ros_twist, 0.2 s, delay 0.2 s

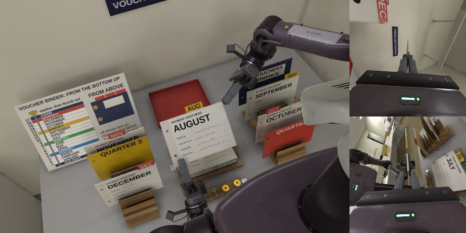R 496 -80 319, -47 82 -34, 60 0 -80, 16. L 383 119 239, 82 0 57, -57 0 82, 4. Base. Camera 6 198 1034, 56 -12 -82, -33 -94 -9

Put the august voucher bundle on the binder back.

right_twist: {linear: {x: -0.012, y: 0.076, z: -0.080}, angular: {x: -0.33, y: -1.01, z: 0.16}}
right_gripper: {position: 0.016}
left_twist: {linear: {x: 0.049, y: -0.081, z: -0.138}, angular: {x: 0.01, y: 0.76, z: 0.00}}
left_gripper: {position: 0.000}
cmd_vel: {linear: {x: 0.000, y: 0.000}, angular: {z: 0.00}}
